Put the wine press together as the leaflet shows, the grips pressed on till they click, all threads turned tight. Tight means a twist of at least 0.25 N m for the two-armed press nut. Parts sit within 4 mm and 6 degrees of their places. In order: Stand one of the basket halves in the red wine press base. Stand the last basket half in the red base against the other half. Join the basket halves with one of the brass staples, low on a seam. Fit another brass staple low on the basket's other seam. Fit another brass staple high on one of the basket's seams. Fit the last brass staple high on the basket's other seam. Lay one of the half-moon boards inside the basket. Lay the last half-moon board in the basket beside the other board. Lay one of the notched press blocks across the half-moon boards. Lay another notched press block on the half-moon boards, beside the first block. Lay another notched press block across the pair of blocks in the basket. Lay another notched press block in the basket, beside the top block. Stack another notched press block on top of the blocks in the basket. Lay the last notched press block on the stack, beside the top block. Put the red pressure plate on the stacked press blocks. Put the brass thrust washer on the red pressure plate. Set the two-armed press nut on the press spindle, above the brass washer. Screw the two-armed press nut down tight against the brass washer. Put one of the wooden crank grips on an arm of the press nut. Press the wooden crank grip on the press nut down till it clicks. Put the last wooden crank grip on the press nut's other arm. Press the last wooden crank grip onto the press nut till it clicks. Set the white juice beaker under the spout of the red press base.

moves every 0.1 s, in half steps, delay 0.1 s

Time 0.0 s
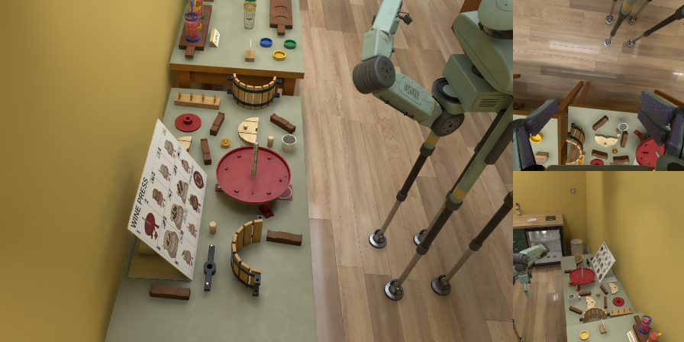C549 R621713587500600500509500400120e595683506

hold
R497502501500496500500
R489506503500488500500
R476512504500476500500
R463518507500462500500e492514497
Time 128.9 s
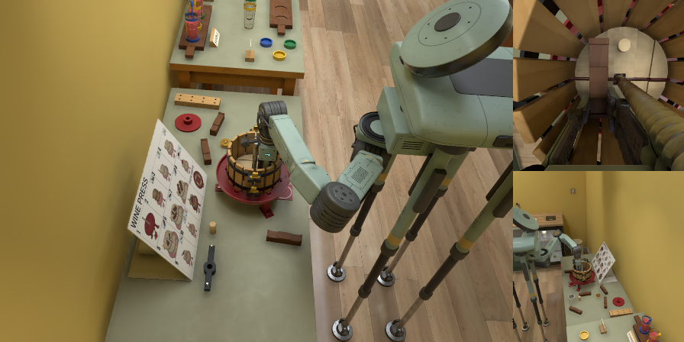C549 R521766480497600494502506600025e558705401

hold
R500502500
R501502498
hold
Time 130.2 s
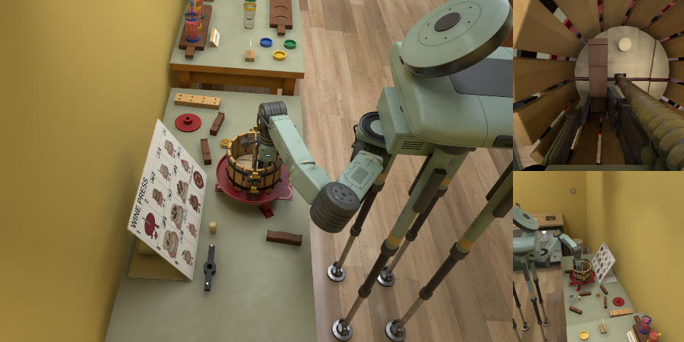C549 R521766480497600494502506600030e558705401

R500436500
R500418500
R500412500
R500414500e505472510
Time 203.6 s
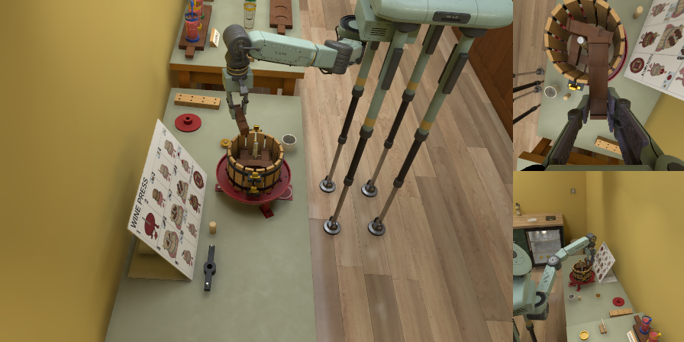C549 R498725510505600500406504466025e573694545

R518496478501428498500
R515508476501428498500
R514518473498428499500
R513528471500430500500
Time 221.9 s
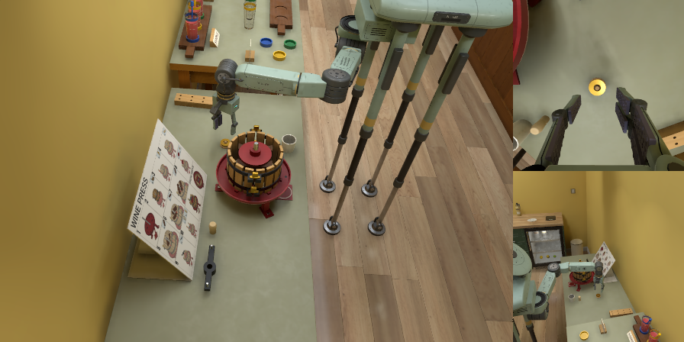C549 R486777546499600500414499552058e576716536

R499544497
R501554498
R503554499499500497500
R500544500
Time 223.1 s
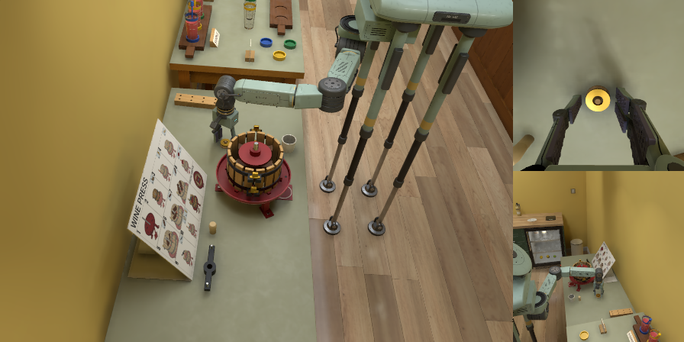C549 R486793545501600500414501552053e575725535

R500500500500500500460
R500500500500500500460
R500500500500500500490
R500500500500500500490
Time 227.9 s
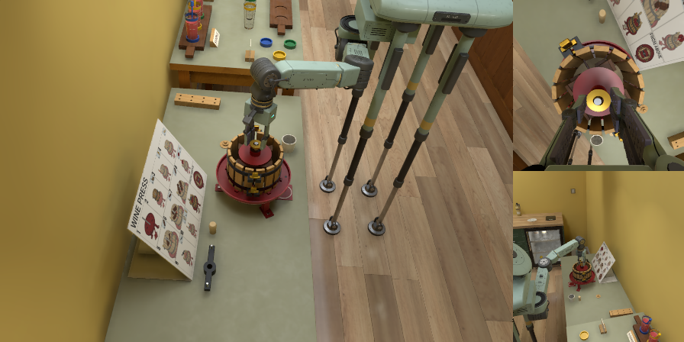C549 R513739489496600494414500552038e591701536

R499518502499500502500
R500510500
R500504500
hold
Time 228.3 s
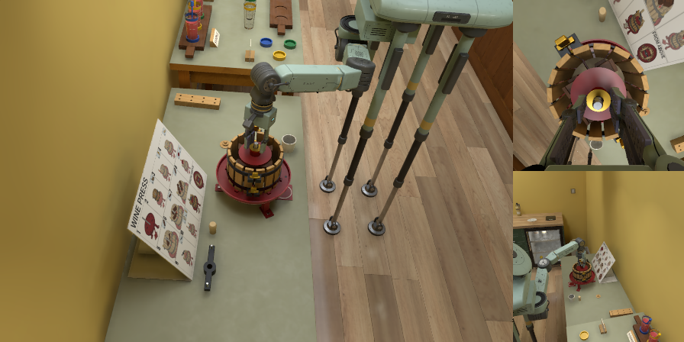C549 R513743489496600494414500552038e593703535

hold
R499502502500500500512
hold
hold
hold
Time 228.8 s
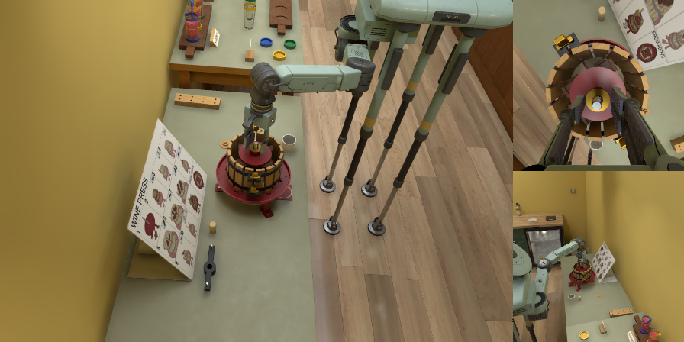C549 R513743490496600494414500552047e593703535

hold
hold
R500494500
R500482500
R500464500
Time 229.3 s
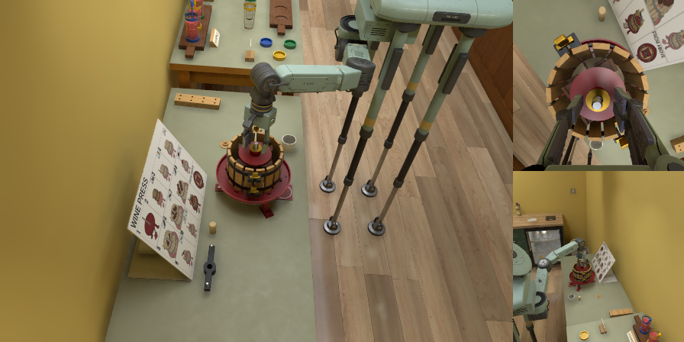C549 R513743490496600494414500552050e593703535

R500446500
R500438500
R500442500
R500458500
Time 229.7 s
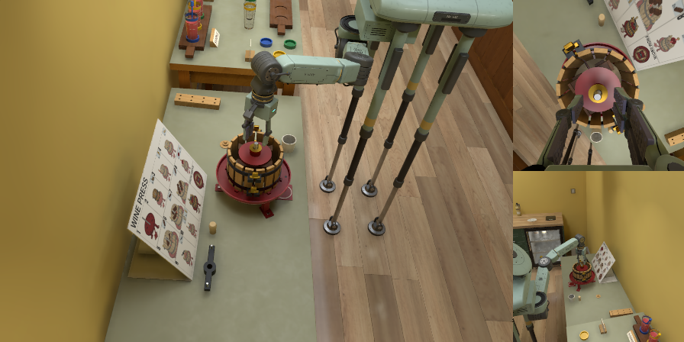C549 R513732490496600494414499552050e590698538

hold
hold
hold
hold
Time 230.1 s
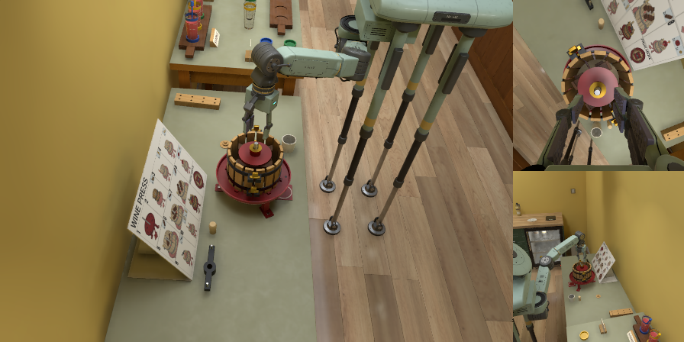C549 R513727490496600494414499552050e588696539

hold
R499500497
hold
hold
hold
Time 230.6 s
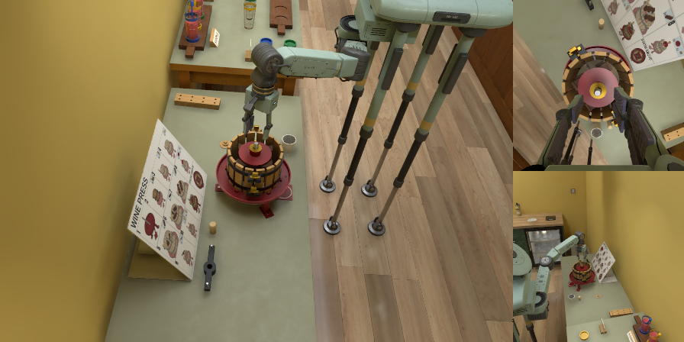C549 R513727489496600494414500552050e587696539

Re498510496
Re495520492
Re494524491
hold
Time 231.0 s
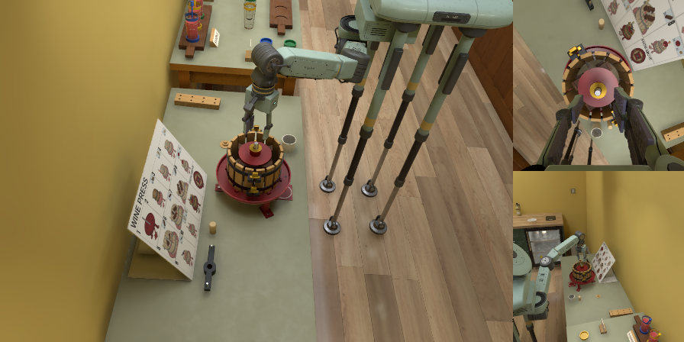C549 R513727489496600494414500552050e587698539

hold
hold
hold
B500502500
B499506500
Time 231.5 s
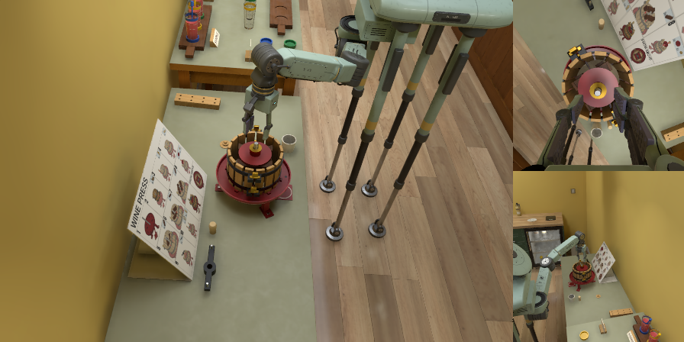C549 R513727489496600494414500552050e587700538

B499511500
B499514500
B499518500
B498521500
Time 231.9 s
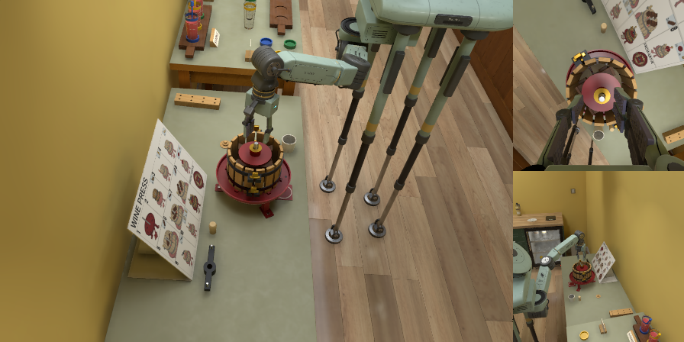C549 R513727484496600494414500552050e587700534

B497524500
B497528500
B497531499
B497534499
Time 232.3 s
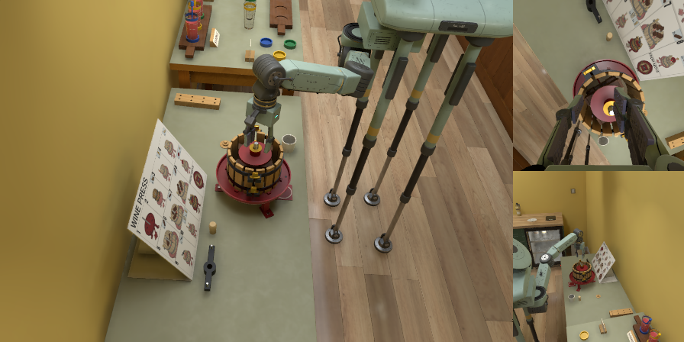C549 R514727474496600494414500552050e588700524

B497536500
B497538500
B497540500
B496541499
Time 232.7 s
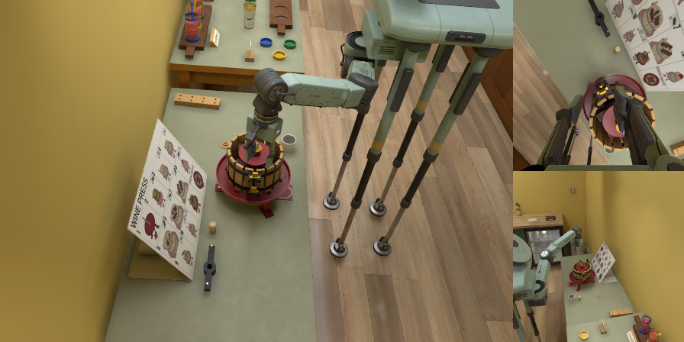C549 R515727458496600494414500552050e588700508

B496542499
B496544500
B496544500
B496546500
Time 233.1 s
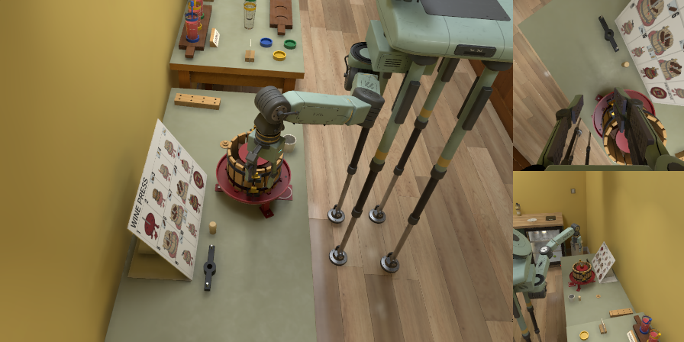C549 R516727439496600494414500552050e589700490

B496546499
B496545500
B496544500
B496543500
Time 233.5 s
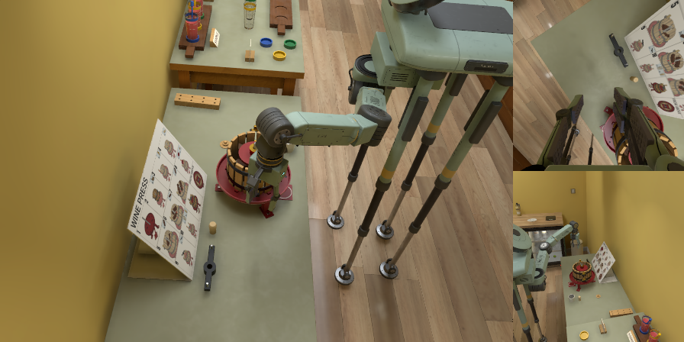C549 R517727420496600494415500552050e591700471

B496542499
B496540499
B497538500
B497536500
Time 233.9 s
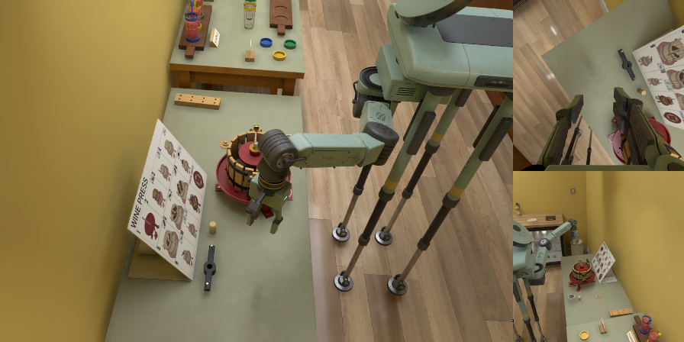C549 R518727402496600494415500552050e592700453

B497533500
B497531499
B498527500
B498524500
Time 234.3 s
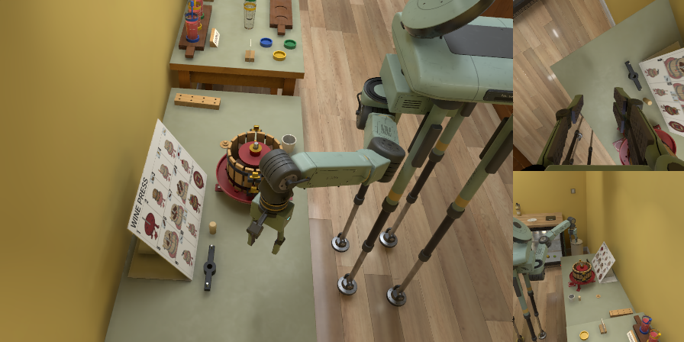C549 R519727388496600494415500552050e592700438

B498520500
B498517500
B499513500
B499510500
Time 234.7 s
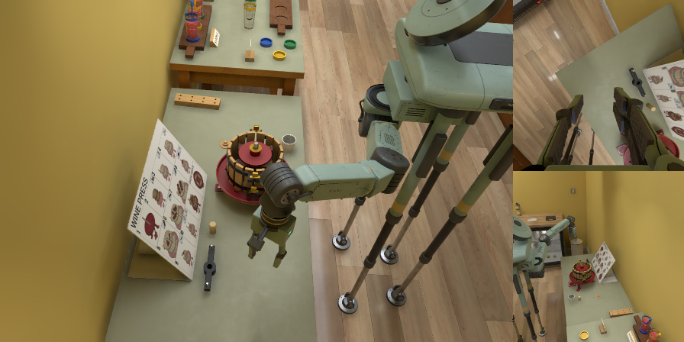C549 R519727380496600494415500552050e593700429

B499506500
hold
hold
hold
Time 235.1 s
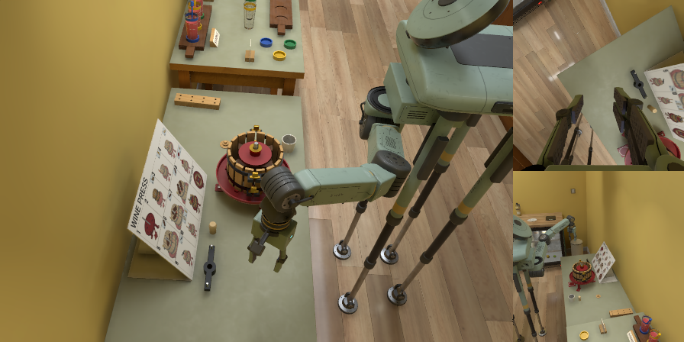C549 R520727378496600494415500552050e593700426

hold
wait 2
R499502502
R494508506500498500500
R486518510500494500508
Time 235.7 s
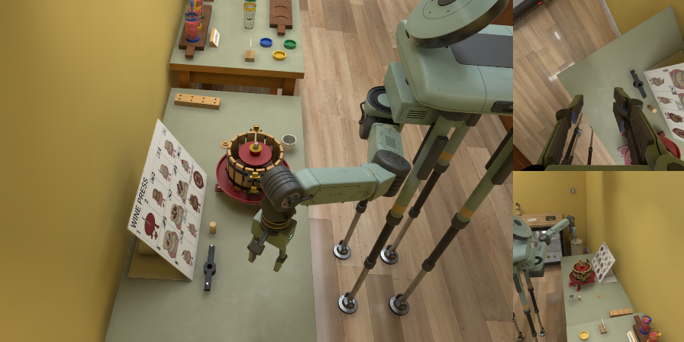C549 R519727378496600494415500552050e593700426

R474534519503490499500
R462550528503484499500
R450566539503480499500
R445574543503478499500
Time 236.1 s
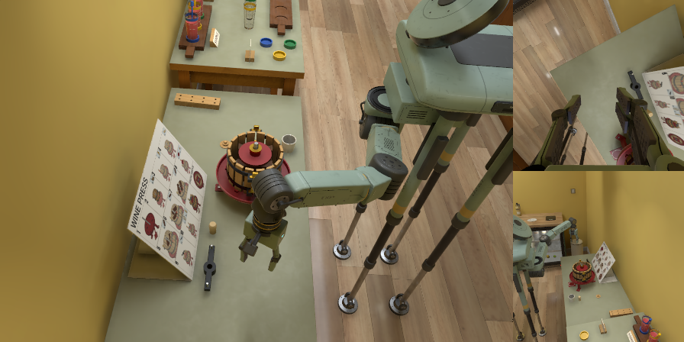C549 R514734382497600495411499545058e592703425

R442576544503478499500
R441578546503476499500
R440580548503476499500
R441578546503476499500
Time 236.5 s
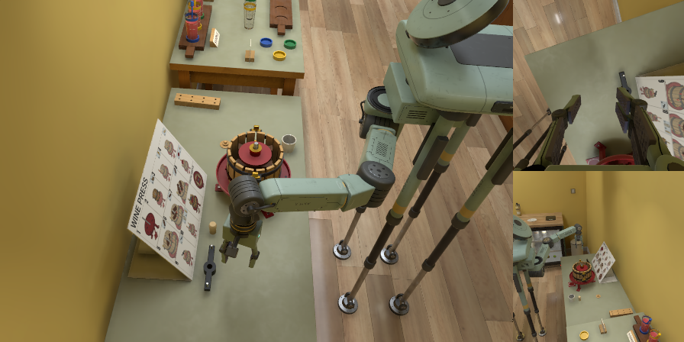C549 R502750392498600496405500530058e585711425

R444576545504476500500
R443578547504476500500
R449568541503480499500
R455558535503482499500
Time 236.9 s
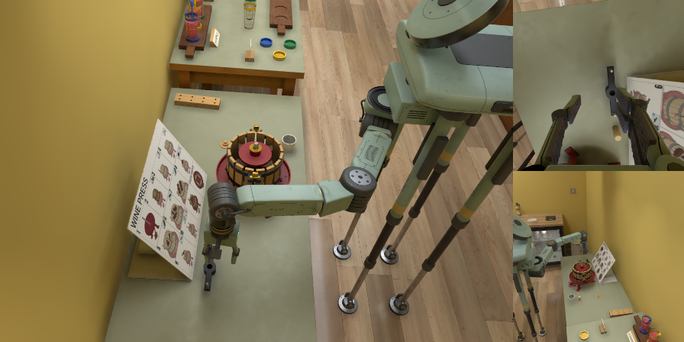C549 R490767402499600499401500512058e576719427

R469540523502488501500
R483524513500492500500
R493510507
hold
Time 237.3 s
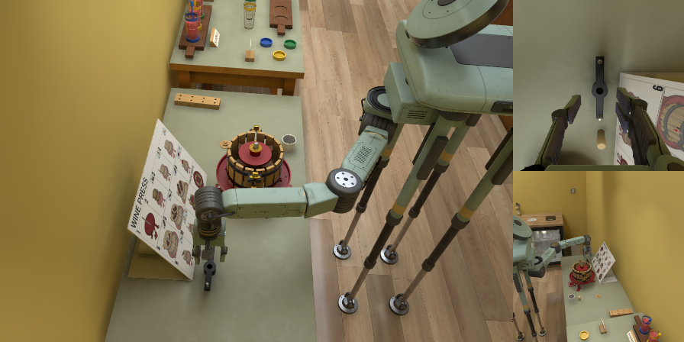C549 R483777407500600500400500502058e570723429

hold
hold
hold
R498512499
R498526499
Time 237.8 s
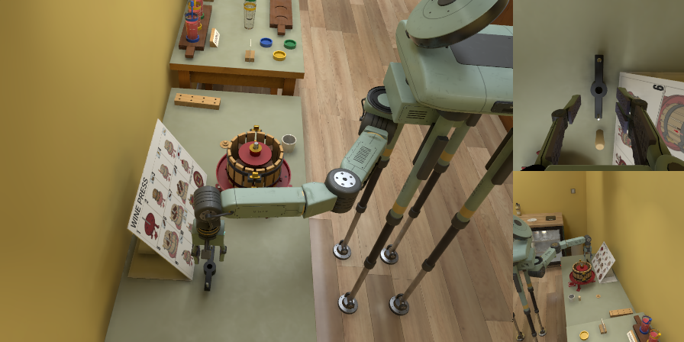C549 R482777408500600500400500502058e569723430

R497544501
R497552501501502503500
R499552502
R500544500500500500500
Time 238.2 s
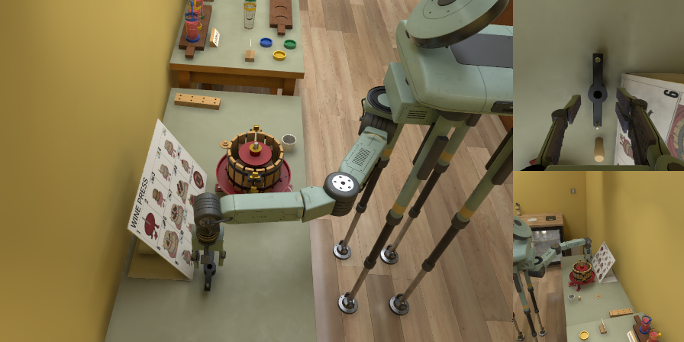C549 R482785408500600500400500502058e570728429

R500534500
R500522500
hold
hold
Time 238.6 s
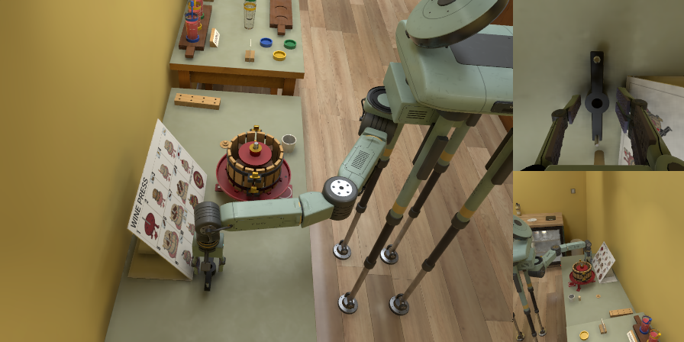C549 R482793408500600500400500502058e570731429

R500500500
R500500500500500500460
R500500500500500500460
R500500500500500500460
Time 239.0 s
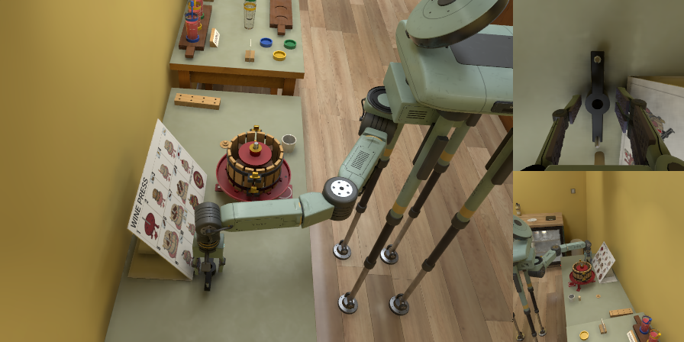C549 R482793408500600500400500502054e570731429

R500500500500500500460
R500500500500500500460
R500500500500500500490
R500500500500500500490
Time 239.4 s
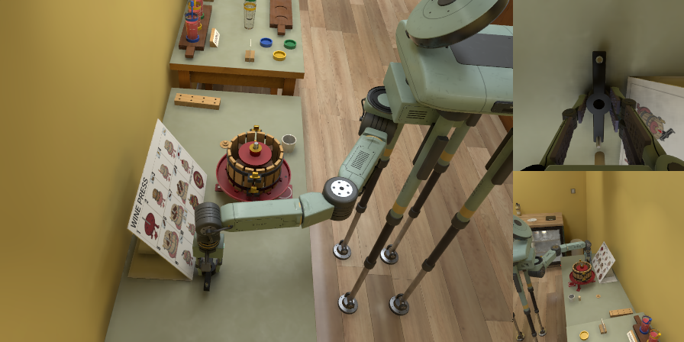C549 R482793408500600500400500502037e570731429

R500500500500500500490
hold
hold
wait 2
R500488500
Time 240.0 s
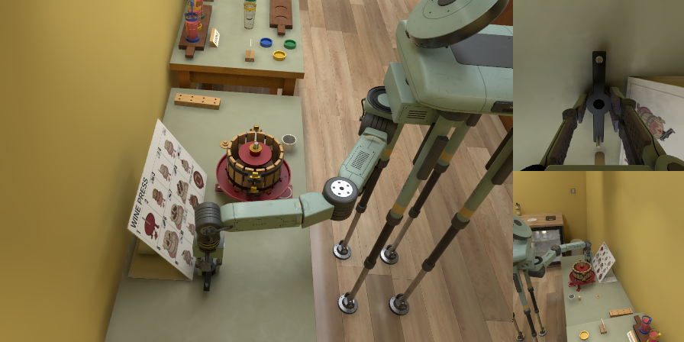C549 R482793408500600500400500502037e570731429

R499472502
R502446508500498500500
R507426519500496500500
R517416541500492500500
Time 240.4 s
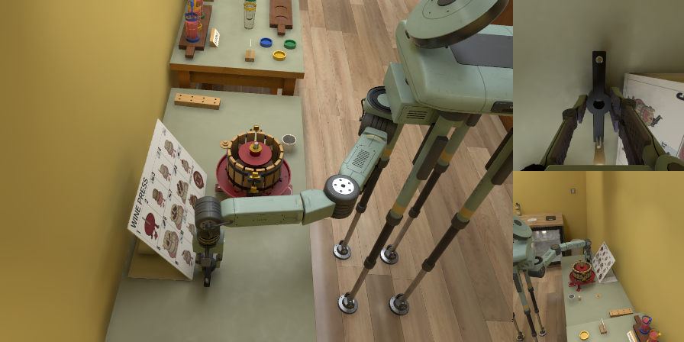C549 R482786409500600500400500501037e570729429

R525416562500488500500
R530418573500488500500e533466488
R530416577500486500500
R530416580503484499500
